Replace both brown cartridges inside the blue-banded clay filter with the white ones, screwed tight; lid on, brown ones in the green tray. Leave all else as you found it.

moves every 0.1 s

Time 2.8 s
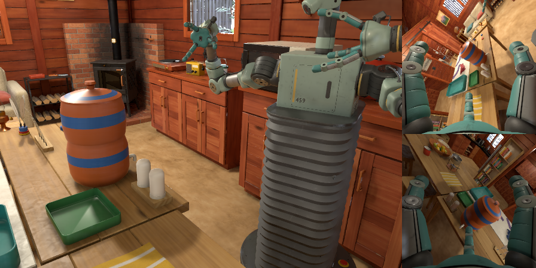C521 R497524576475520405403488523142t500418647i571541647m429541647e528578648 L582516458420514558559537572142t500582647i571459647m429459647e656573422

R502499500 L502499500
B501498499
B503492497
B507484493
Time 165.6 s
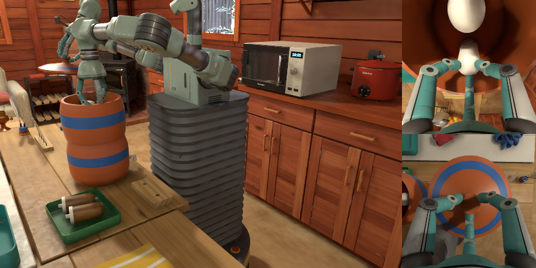C521 R362538582457584467480527594028t500479645i521513646m483511645e379524660 L411570514504600494552503586029t500520646i518486645m478489646e469510481

Rt501523488 L502507499504578494500
Rt501523487 L502507499503571495500
Rt501523487 L502507499502551496500
Rt501523487
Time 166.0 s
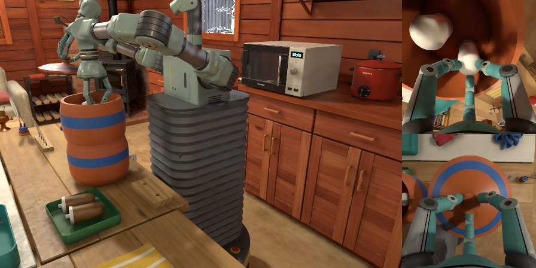C521 R362538581457584467480527594028t500479645i521513646m483511645e379524660 L411570514504600494596498527029t500521646i518487645m478490646e470508481

Rt501523487
Rt501523488
Rt501523488
Rt501523487
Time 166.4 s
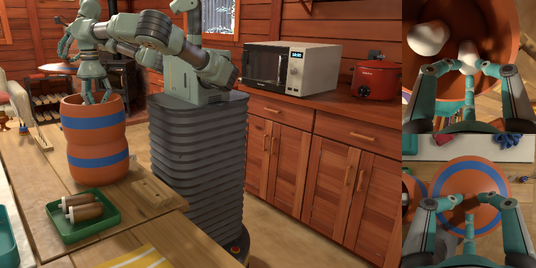C521 R362538581457584467480527594028t500479645i521513646m483511645e379524660 L411570513504600494598497517029t500521646i519488645m479490646e470508481

Rt501523487 L502505499
Rt501523487 L502496499500498499500t500499499i499502500m504500499
Rt501523487 L502490499499490500500t500505500i503500501m500498500
Rt501523488 L502489499498469501500t500507500i505498501m496496500
Rt501523488 L502490500497448503500t500507501i505497501m495497501
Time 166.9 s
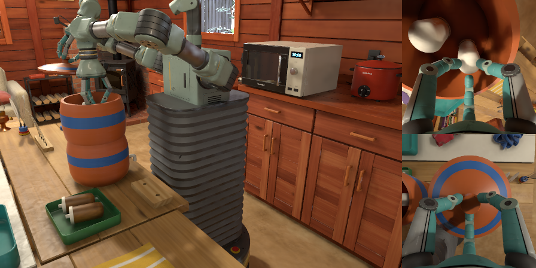C521 R361538581457584467481527594028t500479645i521513646m483511645e379524660 L411569513505600494597497522031t500523646i520488646m480489646e470507482

Rt501523487 L503494501497433504500
Rt501523487 L502497501496426505500e496507498
Rt501523487 L502498500496424505500
Rt501523488 L502499499496423505500
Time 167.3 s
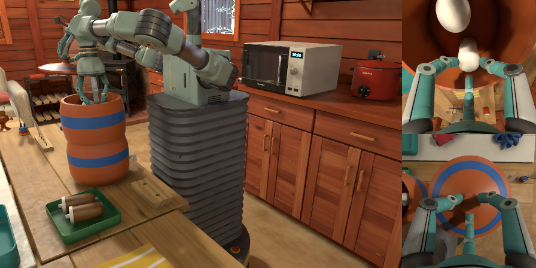C521 R362538582457584467480527594028t500479645i521513646m483511645e379524660 L411567513505600494553503585041t500529647i524486646m476486647e469507482

Rt501523488 L502499500496423505500
Rt501523487 L502499500496423505500
Rt501523487 L502499500496423505500
Rt501523487 L502499500496423506500
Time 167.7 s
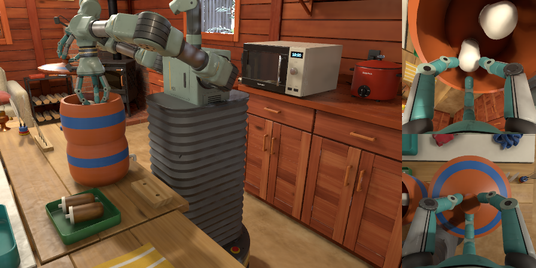C521 R361538581457584467480527594028t500479645i521513646m483511645e379524660 L411568513505600494483507598041t500529647i524486646m476486647e469509481

Rt501523488 L502499500496423506500
Rt501523488 L502499500497423505500e496511497
Rt501523487 L502499500497423505500
Rt501523487 L502499500497422505500
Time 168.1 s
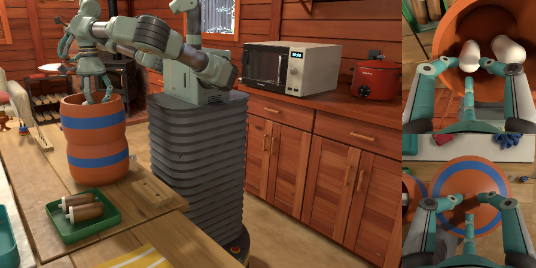C521 R361538581457584467481527594028t500479645i521513646m483511645e379524660 L411568513505600494411507545041t500529647i524486646m476486647e468512480

Rt501523487 L502499500496422505500
Rt501523488 L502499500496423505500
Rt501523488 L502499500496423505500e494513498
Rt501523487 L502498500496423505500
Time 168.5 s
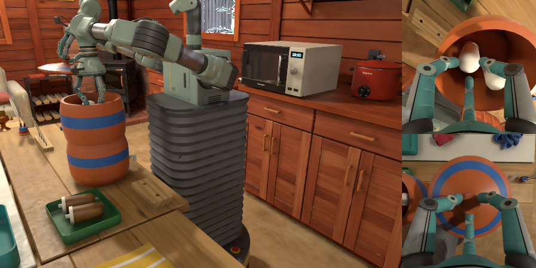C521 R361538581457584467481527594028t500479645i521513646m483511645e379524660 L411567513505600494407502464041t500529647i524486646m476486647e468514479

Rt501523487 L502499499497423505500
Rt501523487 L502499499497423505500
Rt501523488 L502499500497423505500
Rt501523488 L502499500496423504500
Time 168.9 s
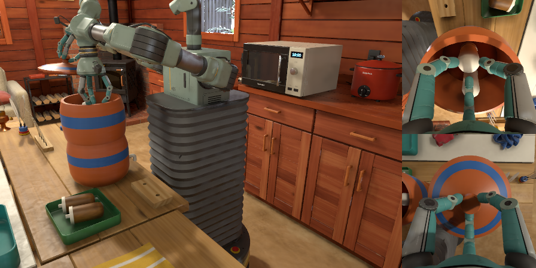C521 R361538581457584467481527594028t500479645i521513646m483511645e379524660 L411568513504600494464496407041t500529647i524486646m476486647e467518478

Rt501523487 L502498500496423504500
Rt501523487 L502499500496423504500e493517499
Rt501523487 L502499500496423505500
Rt501523488 L502499500496423505500
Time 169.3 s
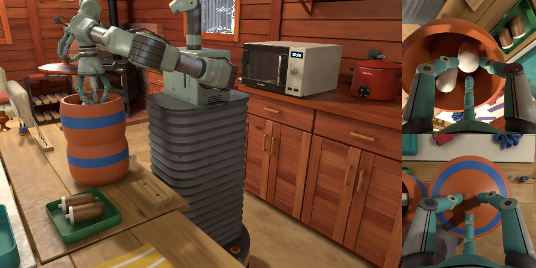C521 R361538581457584467480527594028t500479645i521513646m483511645e379524660 L411567513505600494544492411041t500529647i524486646m476486647e465522477

Rt501523488 L502499500496423505500
Rt501523488 L502499500497423505500
Rt501523487 L502499500496423505500
Rt501523487 L502499500497430505500e493520500
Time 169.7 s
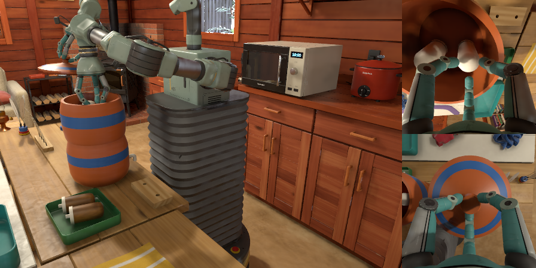C521 R361538581457584467480527594028t500479645i521513646m483511645e379524660 L411567513505600494596494473041t500529647i524486646m476486647e463527477

Rt501523487 L502499500498450503500
Rt501523488 L502499501499472502500
Rt501523488
Rt501523488
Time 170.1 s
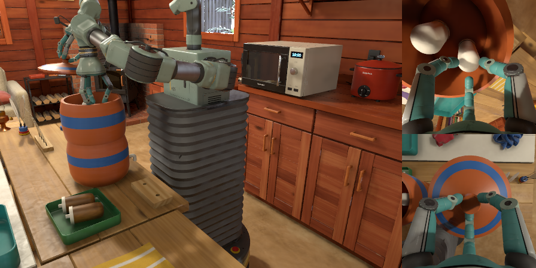C521 R361538581457584467480527594028t500479645i521513646m483511645e379524660 L411567513505600494599496516041t500529647i524486646m476486647e462531477

Rt501523487
Rt501523487
Rt501523487 L502502499t500494500i496503500m505502500
Rt501523488 L502510499
Rt501523488 L502516499500501500500t500494500m505502500
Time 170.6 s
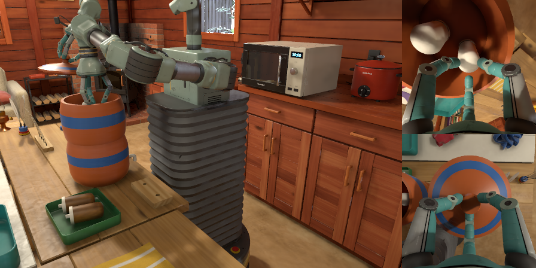C521 R361538581457584467480527594028t500479645i521513646m483511645e379524660 L411568513505600494599496517034t500524647i522487646m479487647e462532477

Rt501523488 L502514500500504500500t500498499i498501499m503502499e496519499
Rt501523487 L502508500500513500500t500494498i493504498m507505497e497511500
Rt501523487 L502507500501533498500i493504498e499504500
Rt501523487 L502507499503553496500e501495500
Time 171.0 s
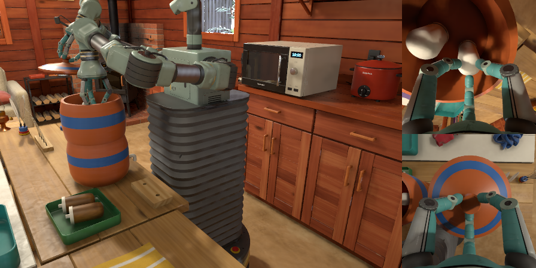C521 R362538582457584467480527594028t500479645i521513646m483511645e379524660 L411570513504600493600497505030t500522646i520488646m479489646e461534477

Rt501523488 L502507499503568495500
Rt501523488 L502507499504575494500
Rt501523488 L502507499504577494500m508503498
Rt501523487 L502507499504578494500t500494498
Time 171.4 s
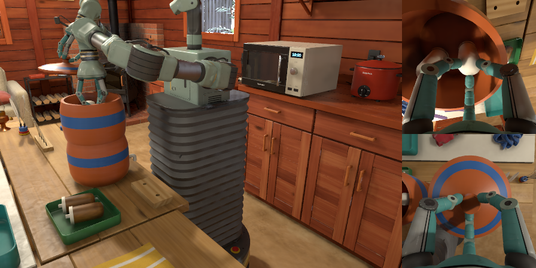C521 R362538582457584467480527594028t500479645i521513646m483511645e379524660 L411570514504600493577493436030t500522647i520489646m479490645e463529476

Rt501523487 L502507499504578494500
Rt501523488 L502507498504578494500
Rt501523488 L502507498504577494500
Rt501523488 L502507498503577494500e502493501
